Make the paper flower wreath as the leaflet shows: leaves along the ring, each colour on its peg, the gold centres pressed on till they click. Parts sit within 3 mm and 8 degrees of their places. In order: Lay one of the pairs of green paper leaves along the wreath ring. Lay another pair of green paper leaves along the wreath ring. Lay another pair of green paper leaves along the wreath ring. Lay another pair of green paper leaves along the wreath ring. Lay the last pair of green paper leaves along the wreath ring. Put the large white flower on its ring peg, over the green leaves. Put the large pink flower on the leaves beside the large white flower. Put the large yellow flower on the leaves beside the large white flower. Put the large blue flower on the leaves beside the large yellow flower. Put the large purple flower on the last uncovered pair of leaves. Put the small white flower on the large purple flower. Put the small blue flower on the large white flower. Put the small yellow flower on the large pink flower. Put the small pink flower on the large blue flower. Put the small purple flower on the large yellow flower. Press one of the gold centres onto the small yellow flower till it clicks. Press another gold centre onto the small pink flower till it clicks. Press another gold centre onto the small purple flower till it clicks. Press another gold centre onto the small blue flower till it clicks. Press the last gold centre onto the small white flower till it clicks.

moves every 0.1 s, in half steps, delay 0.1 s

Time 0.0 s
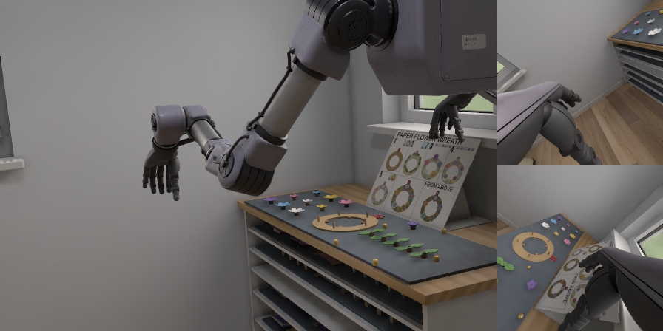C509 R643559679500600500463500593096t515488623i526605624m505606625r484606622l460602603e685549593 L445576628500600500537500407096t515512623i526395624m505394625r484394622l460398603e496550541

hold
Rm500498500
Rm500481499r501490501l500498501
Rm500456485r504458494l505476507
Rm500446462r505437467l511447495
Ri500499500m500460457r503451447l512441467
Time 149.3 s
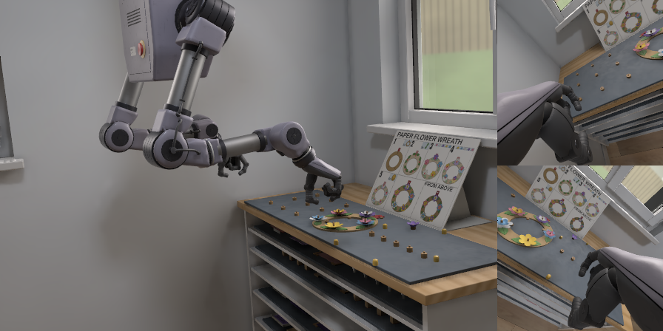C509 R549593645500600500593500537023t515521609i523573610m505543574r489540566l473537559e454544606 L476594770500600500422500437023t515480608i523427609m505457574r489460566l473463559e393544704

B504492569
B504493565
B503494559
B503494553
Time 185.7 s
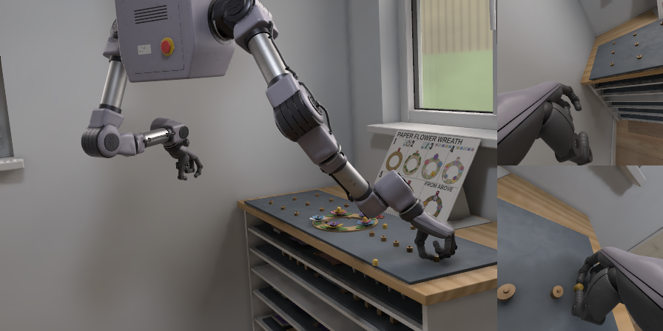C509 R611627607500600500599500485003t515532608i522557610m505544574r489540566l473538559e528529586 L442594771500600500451500413023t515480608i523427609m505457574r489460566l473463559e390544680

Rt502511494i499491493m500500497r500500497
Ri499490494m500500497l500500497
Rt501512496i499488494m500500497r500500497
Rm500500497r500500497l500500498
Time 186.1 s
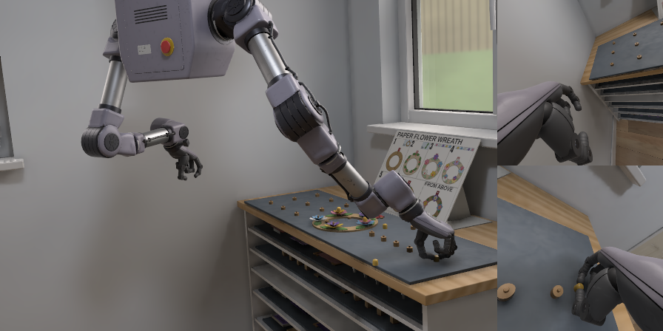C509 R611627607500600500599500485002t515534607i522557609m505544570r489540562l473538556e528529586 L442594771500600500451500413023t515480608i523427609m505457574r489460566l473463559e390544680

Rt501508498i499492496m500500497l500500498
Rt502508497i499492495m500500497r500501497l500500498
R500492500i499491494m500500497l500501498
R500476500m500500497r500501497l500501498
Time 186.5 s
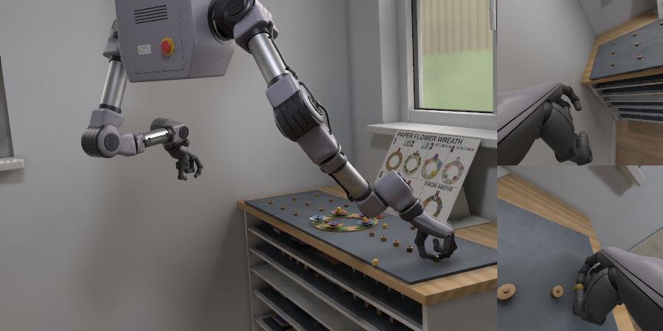C509 R611627607500600500599500485002t515534608i522556610m505544566r488541558l473538554e528528585 L442594771500600500451500413023t515480608i523427609m505457574r489460566l473463559e390544680

R496456509499496498500t502509496m500500497l500501498
R487442526499488498500m500501498r500501498l500501498
R471452546500478500500t502510496i499490494m500501498
R462476566499472503500t502511495i499489492r500501499l500501499
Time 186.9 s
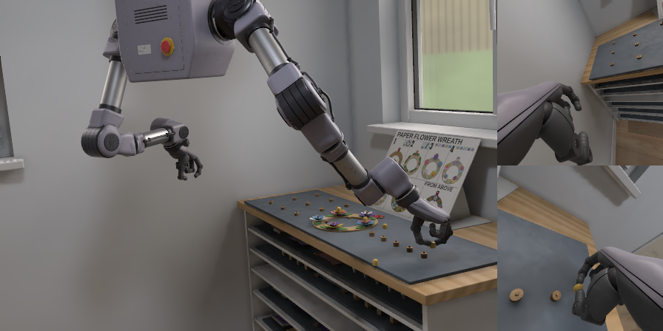C509 R608617612501600500600499493002t515534608i522556610m505545563r488542556l472540551e529520577 L442594771500600500451500413023t515480608i523427609m505457574r489460566l473463559e390544680

R454496580501468502500i499488492
R450502586501464502500
R449500584500462500500
R450498586500462500500
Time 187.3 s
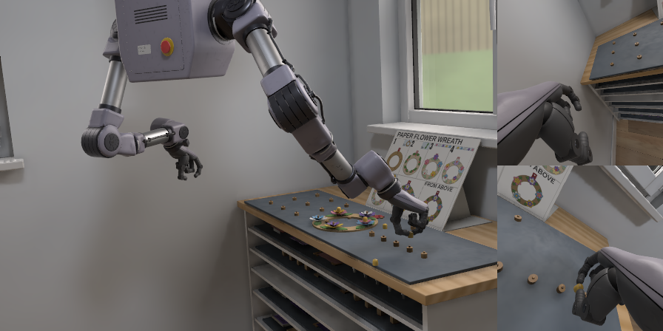C509 R598616630500600499598500519002t515534608i522556610m505545562r488543556l472540551e522524579 L442594771500600500451500413023t515480608i523427609m505457574r489460566l473463559e390544680

R450500586501464502500
R450500589503462501500
R448500590503462501500
R450500589500462500500
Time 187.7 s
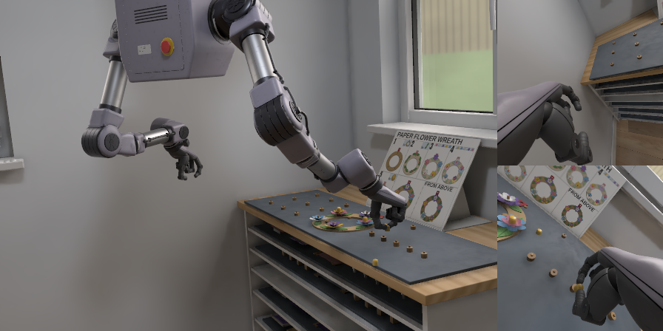C509 R587616649500600500589500545002t514534608i522556610m505545562r488543556l472540551e513532585 L442594771500600500451500413023t515480608i523427609m505457574r489460566l473463559e390544680

R449500587500462500500
R449500587501462502500
R450500586501462502500
R452500585500464500500
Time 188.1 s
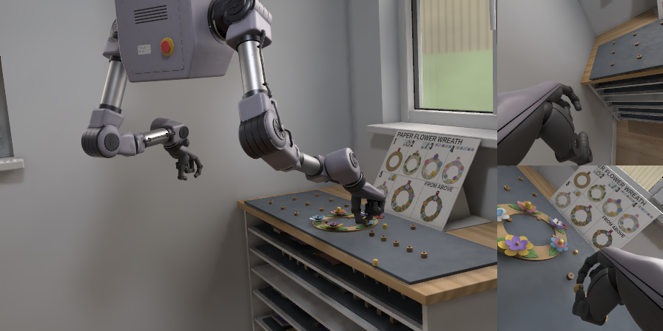C509 R576616668500600500573500568002t514534608i522556610m505545562r488543556l472540551e505541596 L442594771500600500451500413023t515480608i523427609m505457574r489460566l473463559e390544680

R449500587500462500500
R449500587501462502500
R454500580501466502500
R458504572500468500500
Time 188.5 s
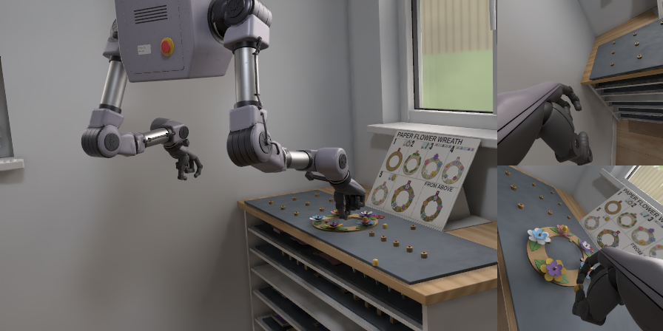C509 R565616686501600500552499585002t514534608i522556610m505545562r488543556l472540551e497547610 L442594771500600500451500413023t515480608i523427609m505457574r489460566l473463559e390544680

R467508558500474500500
R480508537501484502500
R490508515499492503500
R496514505
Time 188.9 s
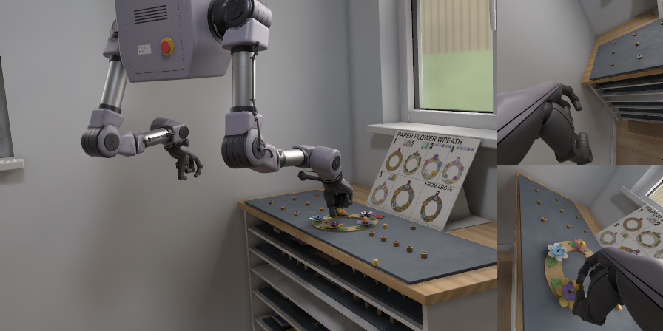C509 R560618695500600500540500592002t514534608i522556610m505545562r488543556l472540551e495550619 L442594771500600500451500413023t515480608i523427609m505457574r489460566l473463559e390544680

R500514500500500500500
hold
hold
hold
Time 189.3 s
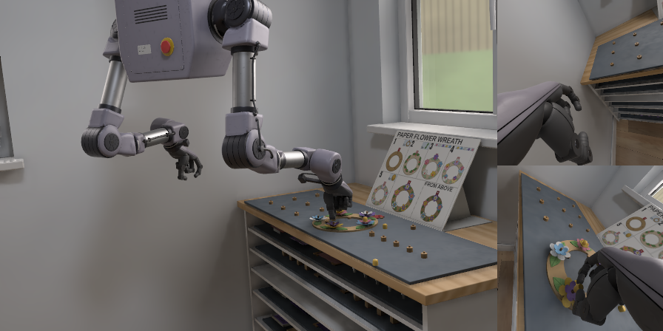C509 R560619695500600500540500592002t514534608i522556610m505545562r488543556l472540551e495550619 L442594771500600500451500413023t515480608i523427609m505457574r489460566l473463559e390544680

hold
R500504500
R499506498
R499506498
R500508500
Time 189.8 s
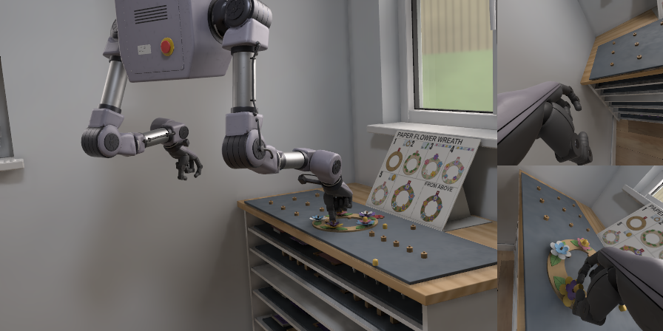C509 R560620695500600500540500592002t514534608i522556610m505545562r488543556l472540551e495550619 L442594771500600500451500413023t515480608i523427609m505457574r489460566l473463559e390544680

R501510502
R500508500
R500504500
R500502500
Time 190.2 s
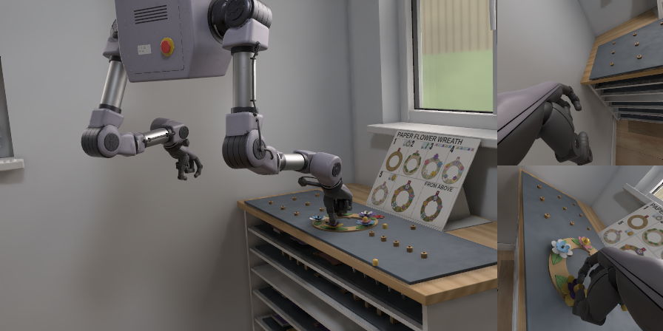C509 R560622695500600500540500592002t514534608i522556610m505545562r488543556l472540551e495550620 L442594771500600500451500413023t515480608i523427609m505457574r489460566l473463559e390544680

hold
hold
R500506500
R500514500
R499518498
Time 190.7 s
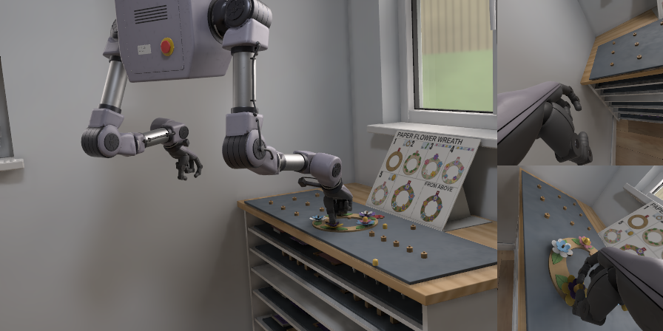C509 R560622695500600500540500592002t514533607i522556609m505545562r488543556l472540551e495550620 L442594771500600500451500413023t515480608i523427609m505457574r489460566l473463559e390544680

R499518498t504512496
R498516497
R498514497
hold
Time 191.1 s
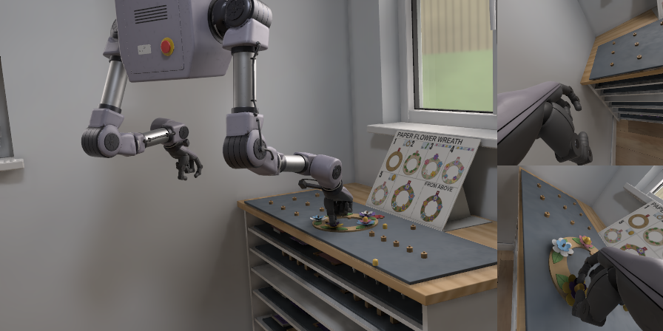C509 R560624695500600501540499592003t515532607i522555608m505545562r488543556l472540551e495550620 L442594771500600500451500413023t515480608i523427609m505457574r489460566l473463559e390544680

R496512498
R496504498
R496496498
R496492498
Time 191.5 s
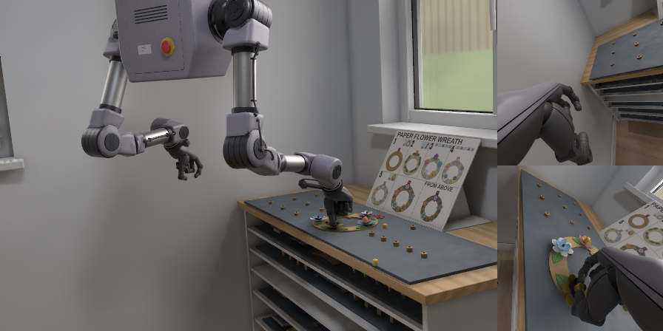C509 R560623695500600500540500592003t516533608i522556609m505545562r488543556l472540551e495550620 L442594771500600500451500413023t515480608i523427609m505457574r489460566l473463559e390544680

R499492498t502510496i499490494
R500494500t501508497i499491494
Rt501507498i499492495
Rt501504499i499494496
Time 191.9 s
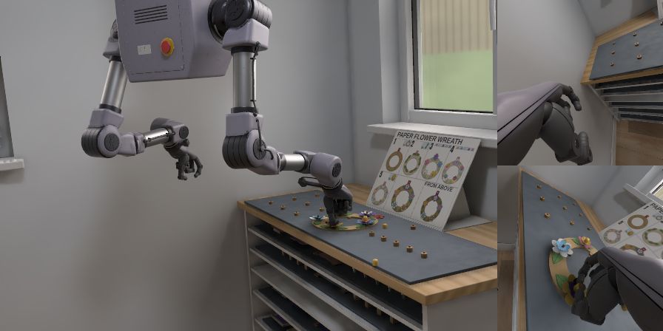C509 R560622695500600500540500592002t515534608i522556610m505545562r488543556l472540551e495550620 L442594771500600500451500413023t515480608i523427609m505457574r489460566l473463559e390544680

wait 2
R500502500
R500504500t501504498i500496497
Rt500501499i500498499
Rt500499500i500501500
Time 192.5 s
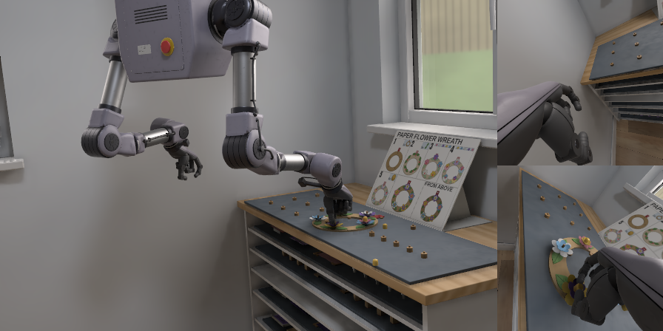C509 R560623695500600500540500592003t515533609i522556609m505545562r488543556l472540551e495550620 L442594771500600500451500413023t515480608i523427609m505457574r489460566l473463559e390544680

R500500500
Rt500499500i500501500
Ri500501500
Rt500497500i500503500
Rt500496500i500506500m500499503r500499503l500499502
Rm500498507r500499505l500499504
Rt500499500m500499508r500499505l500499504
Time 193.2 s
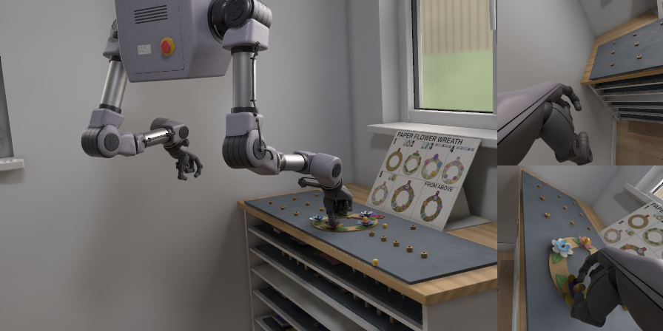C509 R560623695500600500540500592010t515528609i522562610m505544564r488542557l472540552e495550620 L442594771500600500451500413023t515480608i523427609m505457574r489460566l473463559e390544680

Rt500501500m500500506r500499505l500499505
Rm500500505r500499505l500499504
Rr500499504l500499503
Rm500500502l500499502
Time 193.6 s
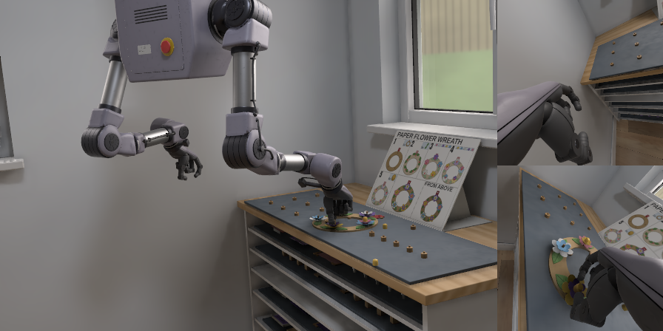C509 R560623695500600500540500592010t515529609i522564610m505543573r489541564l473538558e495550620 L442594771500600500451500413023t515480608i523427609m505457574r489460566l473463559e390544680

hold
R500498500r500500501
R500482500
R500466496500498500500t500499500i500501500
R503468477500494500500
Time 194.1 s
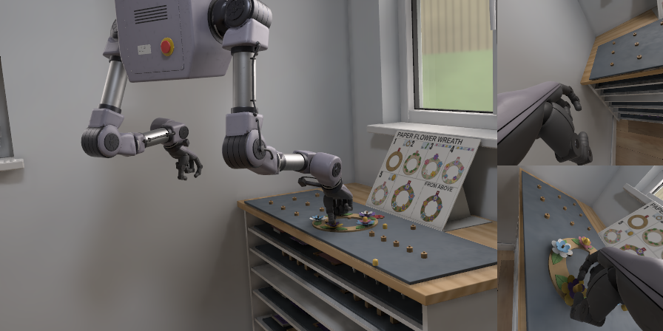C509 R560620695500600500540500592010t515529609i522564610m505543574r489540566l473537559e495550618 L442594771500600500451500413023t515480608i523427609m505457574r489460566l473463559e390544680

R508480454500488500500i500501500
R513490430500482500500
R515496410500476500500
R517500400500474500500
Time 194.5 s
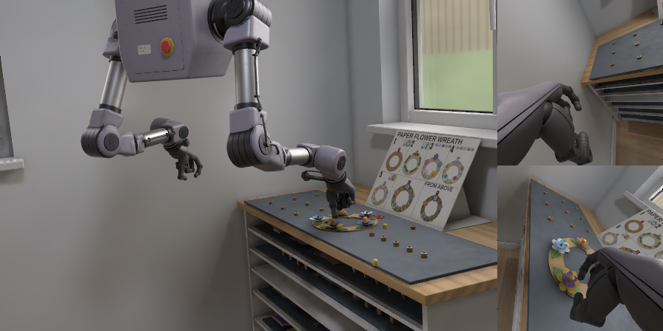C509 R562616684501600500530500595012t515528609i523565610m505543574r489540566l473537559e503544602 L442594771500600500451500413023t515480608i523427609m505457574r489460566l473463559e390544680

R517500393501472502500
R518500395501472502500
R518500395500472500500
R517502393500472500500
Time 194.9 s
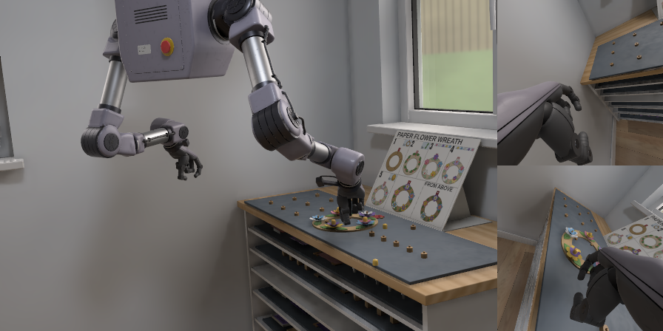C509 R565616661501600500510500600012t515528609i523565610m505543574r489540566l473537559e521526580 L442594771500600500451500413023t515480608i523427609m505457574r489460566l473463559e390544680

R517502393499472503500
R517500393499472503500
R516500392501470502500
R517500393500472500500
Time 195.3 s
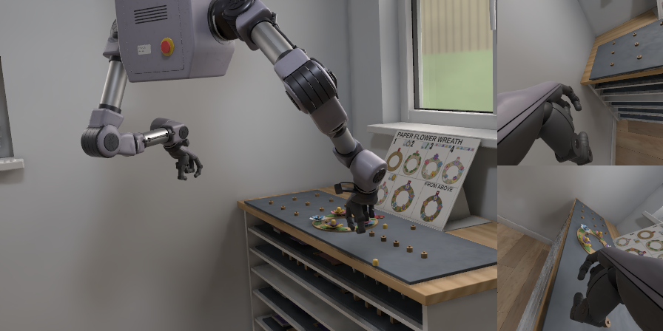C509 R569616638501600500488500599012t515528609i523565610m505543574r489540566l473537559e541505573 L442594771500600500451500413023t515480608i523427609m505457574r489460566l473463559e390544680

R517502398498474501500
R515510406499474503500
R513520419501478502500
R506524446501484502500
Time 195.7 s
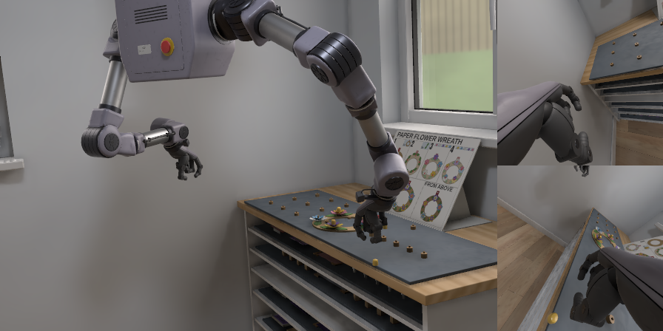C509 R573617617501600500469500595012t515528609i523565610m505543574r489540566l473537559e548500574 L442594771500600500451500413023t515480608i523427609m505457574r489460566l473463559e390544680

R502522467499490503500
R499512487
R500504496
hold
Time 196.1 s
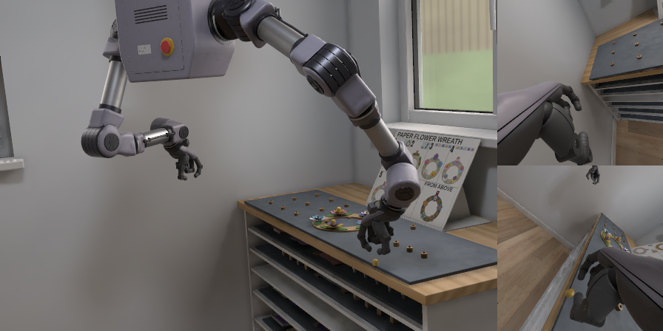C509 R573621611500600500463500593012t515528609i523565610m505543574r489540566l473537559e546504575 L442594771500600500451500413023t515480608i523427609m505457574r489460566l473463559e390544680

hold
R499512498
R500524496
R501528497
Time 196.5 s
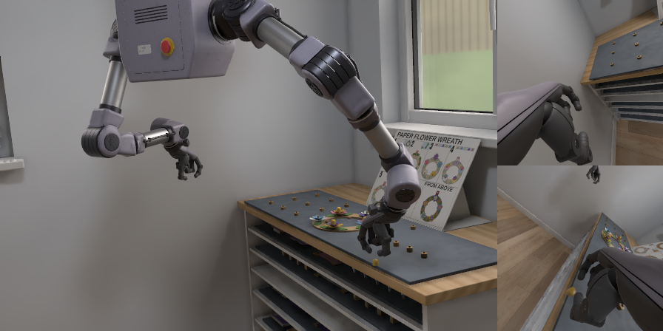C509 R573623610500600500464500593012t515528609i523565610m505543574r489540566l473537559e544507576 L442594771500600500451500413023t515480608i523427609m505457574r489460566l473463559e390544680

R500524500
R500518500
R500510500
R500504500
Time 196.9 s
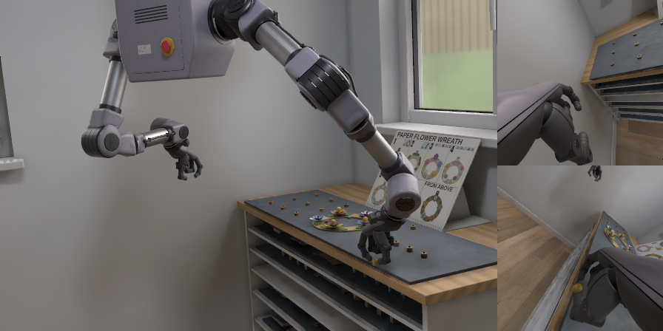C509 R573627610500600500464500593012t515528609i523565610m505543574r489540566l473537559e542512578 L442594771500600500451500413023t515480608i523427609m505457574r489460566l473463559e390544680

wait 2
Rt500502500i500498500
Rt500505500i499495500
Ri499495500
Ri499495500
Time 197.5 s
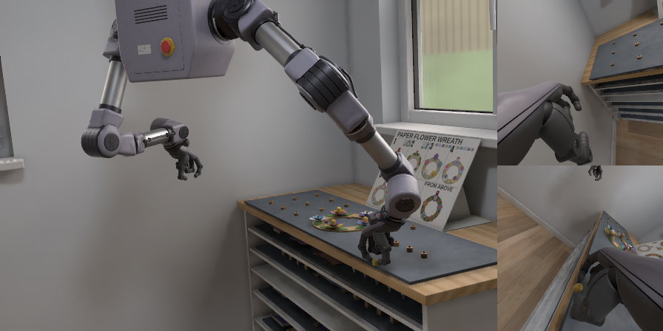C509 R573628610500600500464500593007t515531609i522562610m505543574r489540566l473537559e542513578 L442594771500600500451500413023t515480608i523427609m505457574r489460566l473463559e390544680

Rt500502500i499495500
Rt500502500i499495500
Rt501500499i500498499
Rt501505497i499494496m500500498r500500498l500500498
